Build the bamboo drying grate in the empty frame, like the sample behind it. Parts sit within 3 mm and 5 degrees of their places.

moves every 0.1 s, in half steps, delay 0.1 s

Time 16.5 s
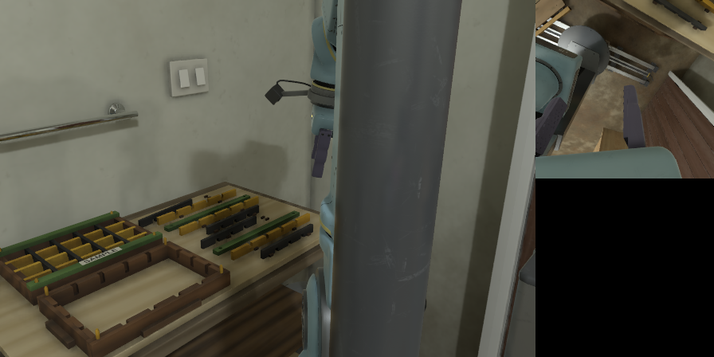C519 R521560443485599506509495599072e524481363

hold
B500497500
B500489500
B500477500
B501466500
B501456500
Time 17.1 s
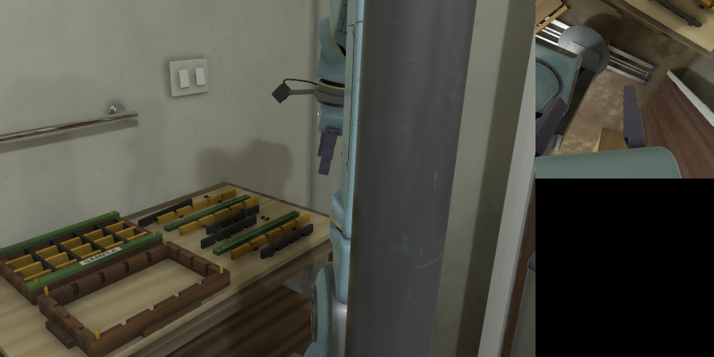C519 R525560448485599507509495599072e527481367

B500449500
B500443500
B501439500
B501437500
B501437500
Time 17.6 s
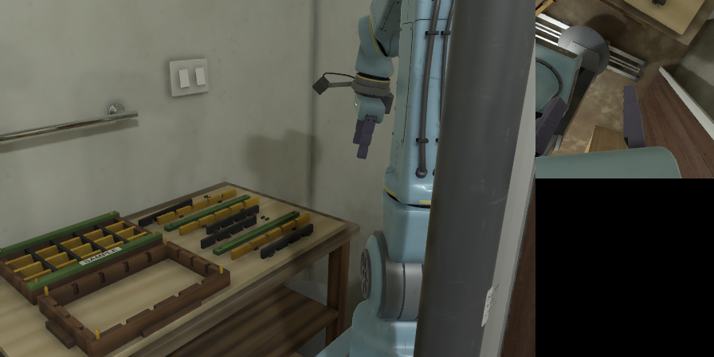C519 R545560470485599506509495599072e547481388

B501438500
B500444500
B501449500
B501456500
B500465500
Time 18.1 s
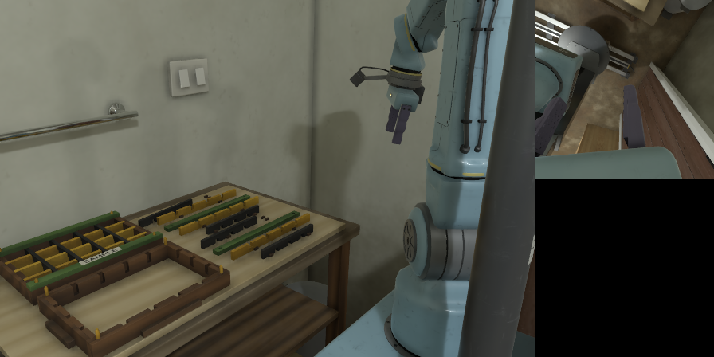C519 R566560493485599506509495599072e568481412

B500476500
B500488500
hold
hold
hold
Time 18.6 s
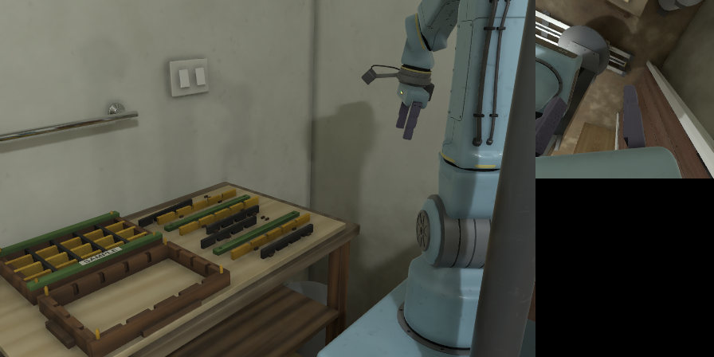C519 R573560500485599506509495599072e576481420

hold
hold
hold
R482510498500494503460
R460522496500486506460
R436536495498476510460
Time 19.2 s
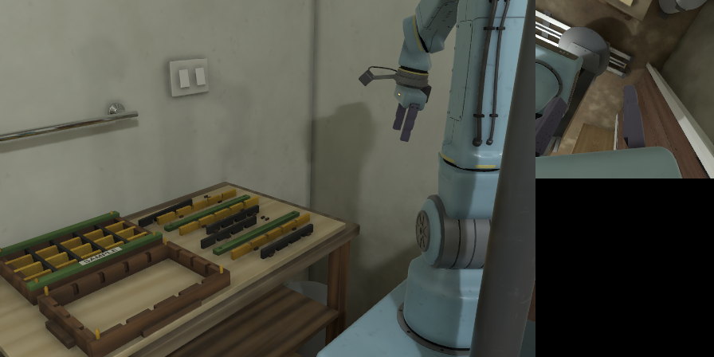C519 R570562499483598506506495600068e576481420

R418546493497470514460
R408550491498468516470
R405552491497466517500
R404554490495464515500
R407552493494466514500
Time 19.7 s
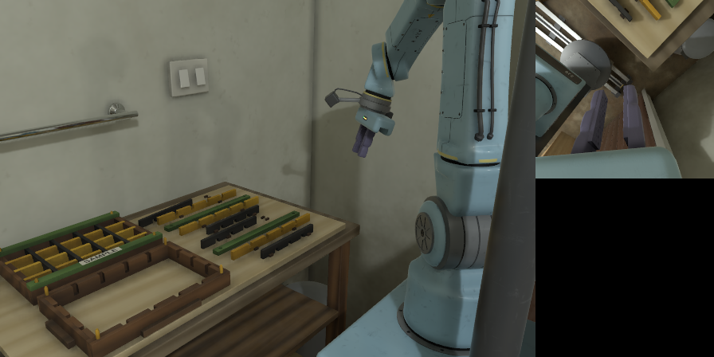C519 R547575497470595496477497597020e574481429

R405552488493466515500
R405552488493466515500
R407552490491466514500
R408552491490464513500
R407552490490464513500
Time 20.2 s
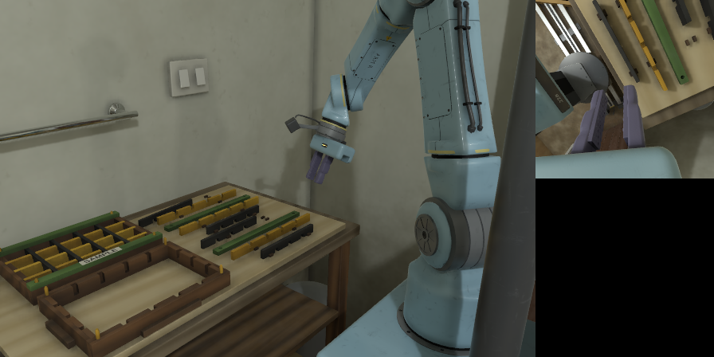C519 R524587494462591480451499587020e568486449

R412550490490468513500
R427546490490472510500e470544576
R441544493491476508500
R466534497496486504500
R486526497499494501500
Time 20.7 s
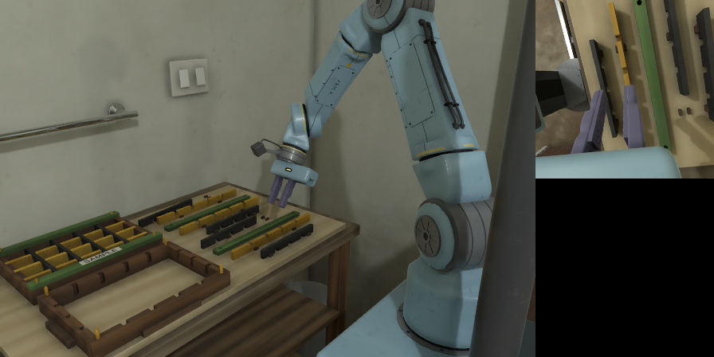C519 R501602491463584460427500568020e558497471

R497514500
hold
hold
hold
R501516501
R503532500
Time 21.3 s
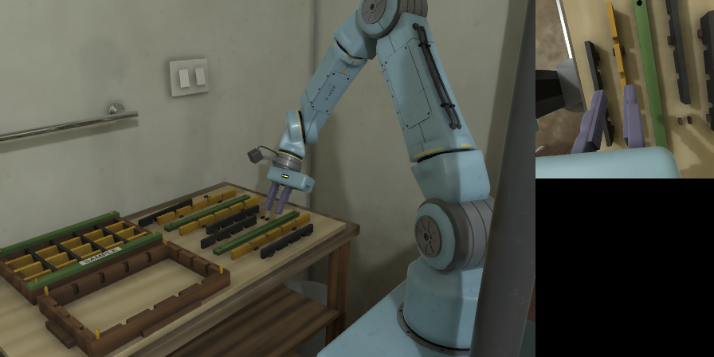C519 R500605491463584459426500567020e556500474

R503544500
R503546500
R501542501
R503538500
R503530497
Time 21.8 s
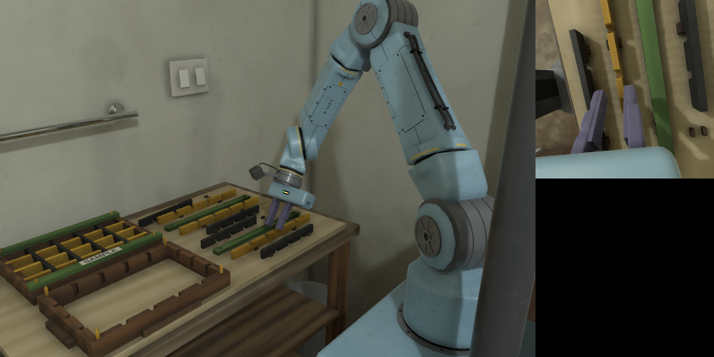C519 R501615491463583459426500567020e554505481

R501522499
R501512499
hold
hold
R500500500501498501479
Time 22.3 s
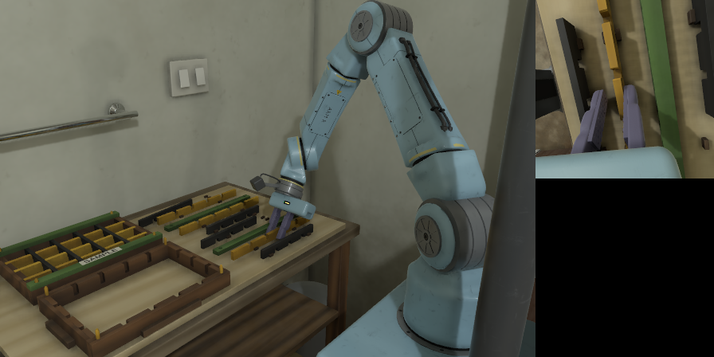C519 R501620490463583459426500567020e554508484

hold
R500500500500500500500
hold
hold
hold
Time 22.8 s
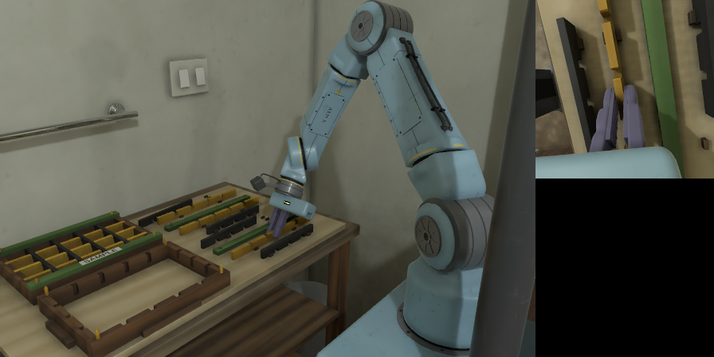C519 R501620490463583459426500567007e554508484

hold
hold
R500484500
R500464500
R497440497
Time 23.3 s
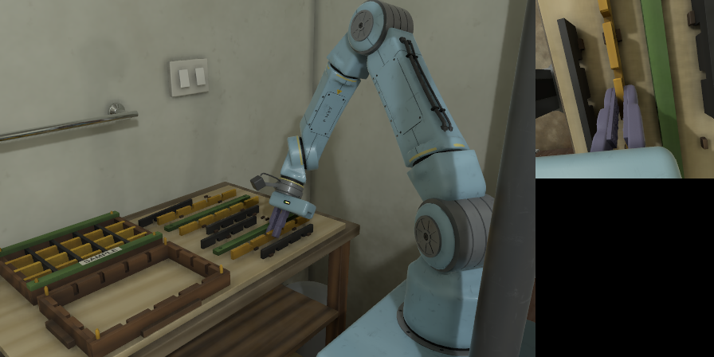C519 R501619491463583459426500567006e554507483

R490428490
R472438466
R453458443
R439478428
R433492422
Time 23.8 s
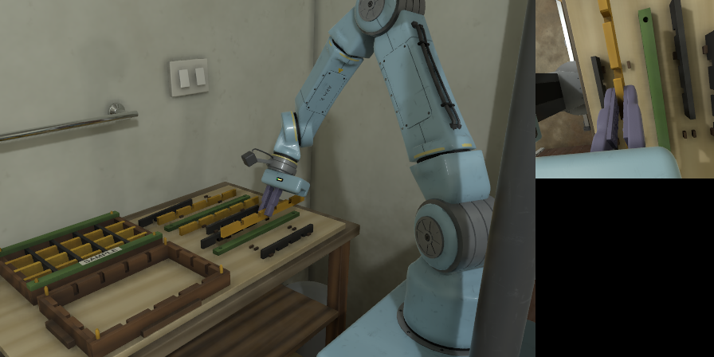C519 R497605485463584459426500567006e554498470

R431500420e466496480
R432500418
R432500418
R432500418
R431500420
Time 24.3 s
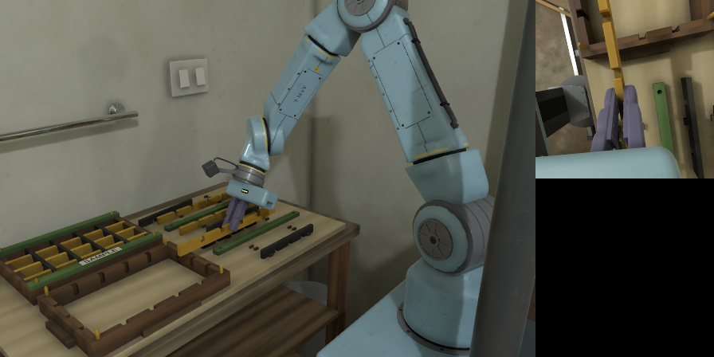C519 R479603464463584459426500567006e544497463

R432500418
R432500418
R432498418
R431498420
R436504425
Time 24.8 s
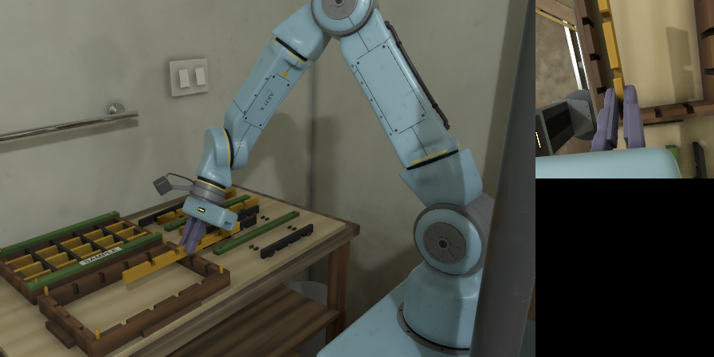C519 R459603439463584460426500567006e531498454

R452520441499500501500
R467532460
R483534480
R494528494
R500516500
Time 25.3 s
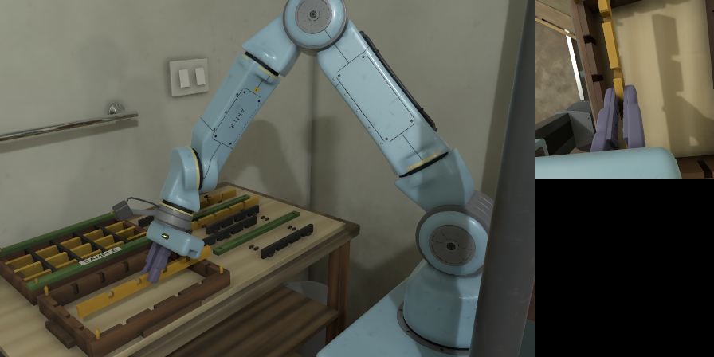C519 R447609425463583459426500567006e519504450

hold
hold
hold
hold
R500502503501500499500
R501504504503500497500
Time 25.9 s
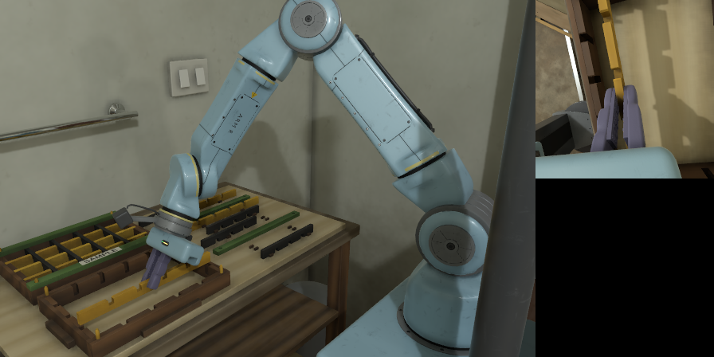C519 R447611425463583459426500567006e518505451

R501506504503500497500
R500508500503500497500
R499508499
R499506499
R500508500
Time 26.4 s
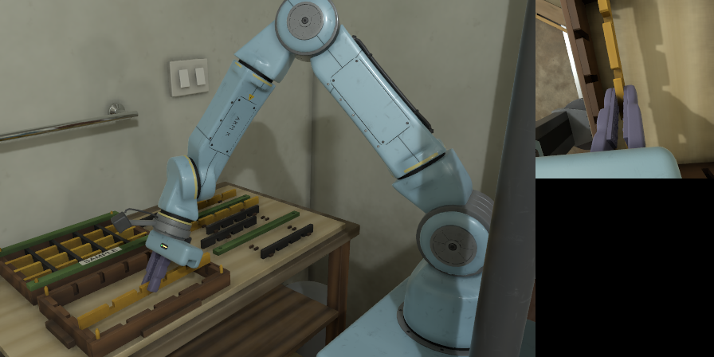C519 R447613425465585461426500567006e517506449

R499510499
R500510500499500501500
R501508501497500503500
R501510501
R500510500499500501500
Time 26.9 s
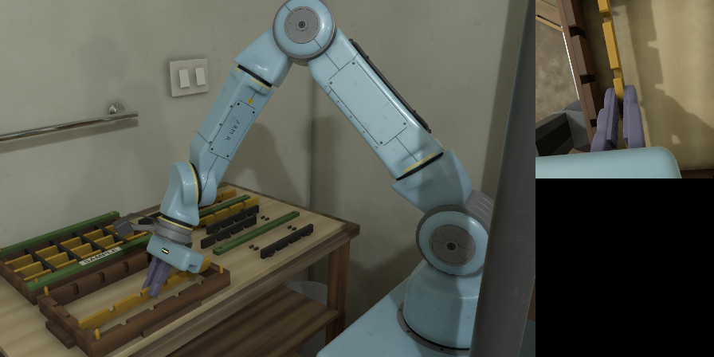C519 R447615425464584460426500567006e516507452

R500508500
R501508501
R500510500
R500508500
R500504500
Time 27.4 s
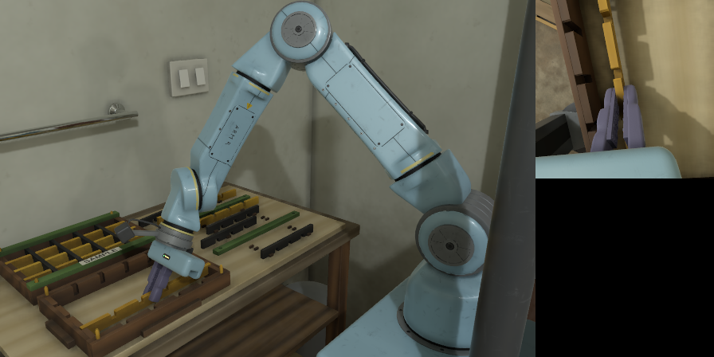C519 R447618425463584460426500567006e515510455

hold
hold
R500502500500500500510
R500502500500500500507
hold
hold
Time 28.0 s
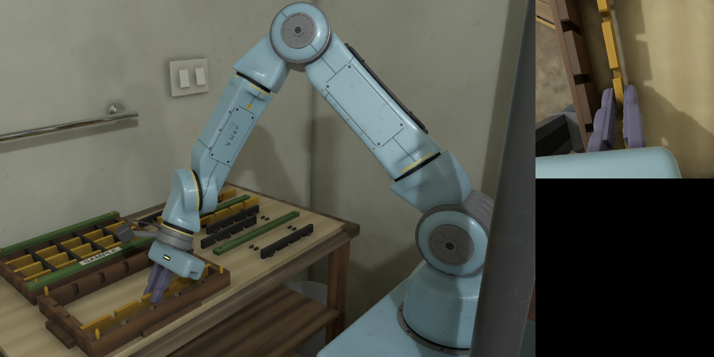C519 R447618425463584460426500567014e514510455

hold
hold
R497480503
R497460506500500500507
R503442514e533464477
R507436530
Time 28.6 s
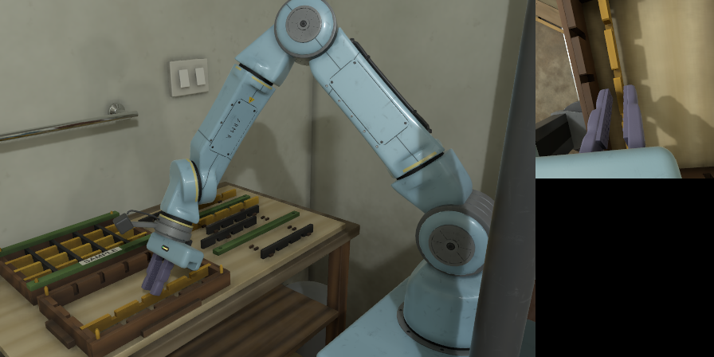C519 R447614426463584460426500567014e516507453

R514452561
R520480584499500501500
R521496599
R524500599499500501500
R525500598
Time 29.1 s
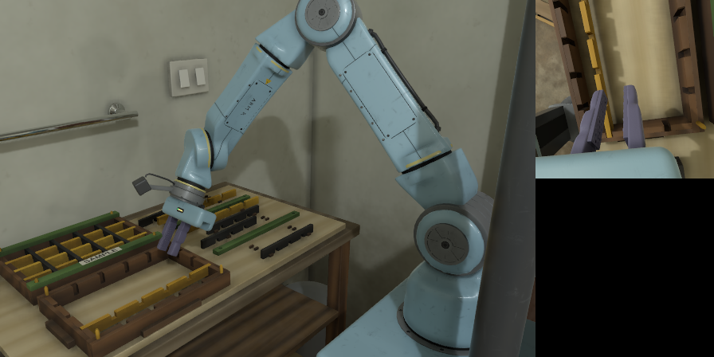C519 R451604446462583459426499567021e526502456

R524502602499500501500
R524500602
R525500601
R524500599499500501500
R522502598
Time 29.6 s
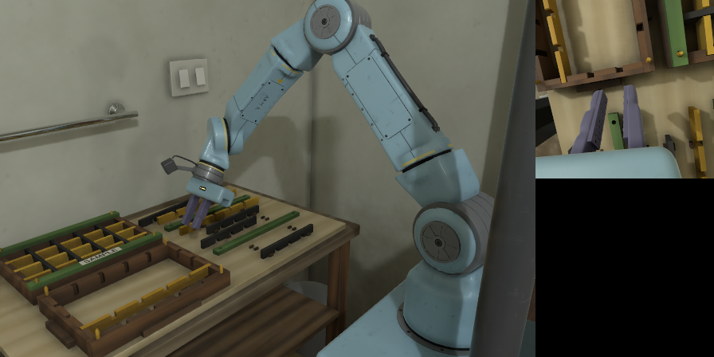C519 R458604474462582458426500567021e531506468

R524502599
R524500599499500501500e519530548
R525500601e519534551
R525500601
R522502598499500501500
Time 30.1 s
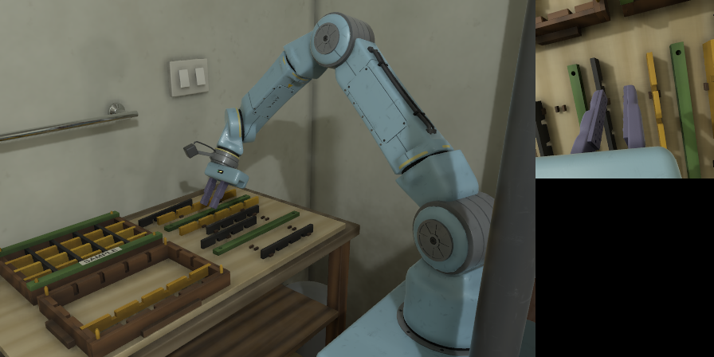C519 R464604501461581457426500567021e535513481

R522508592
R519524571
R511536545
R504538524
R501530510
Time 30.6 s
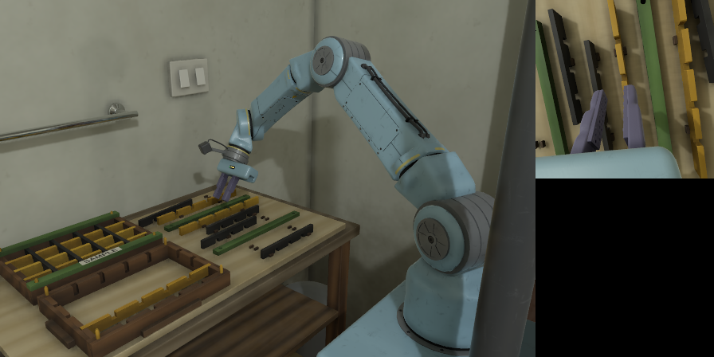C519 R468610520461581456425500567021e537524492

R500516500
hold
hold
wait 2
R501510499
R501522499
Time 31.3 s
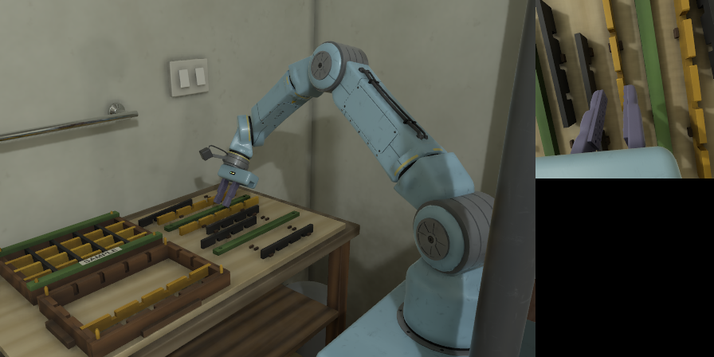C519 R468613521461581456426500567021e536527494

R500530500
R500528500
R501524499
R503518497
hold
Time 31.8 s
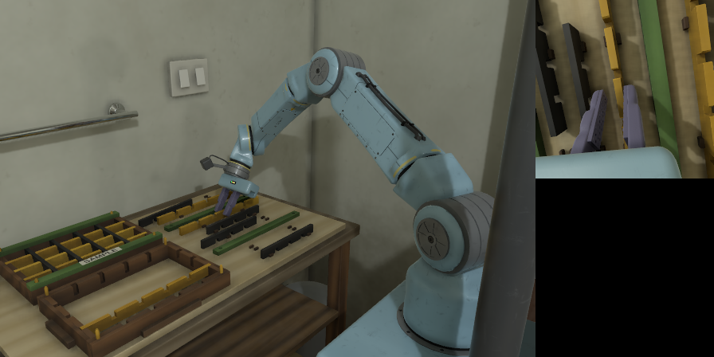C519 R469619520461581456426500567021e535530495

hold
R500500500499500499479
hold
hold
hold
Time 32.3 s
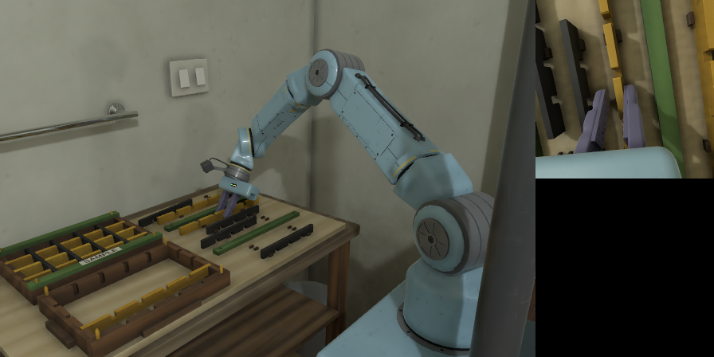C519 R469621520461581456426501567013e535531496

hold
hold
hold
hold
R500484500
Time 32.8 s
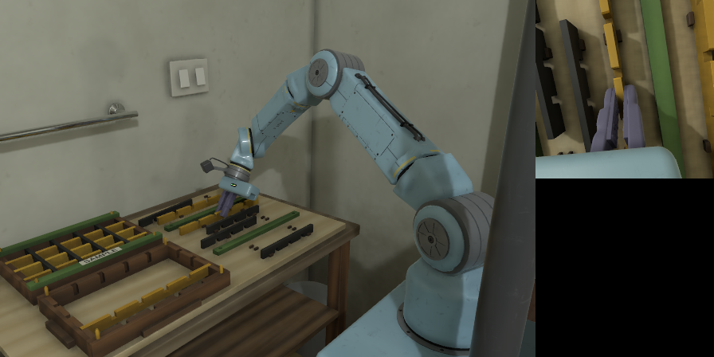C519 R469621520461581456426501567006e535531496

R500464500
R500442497
R496430490
R486436466
R478452437
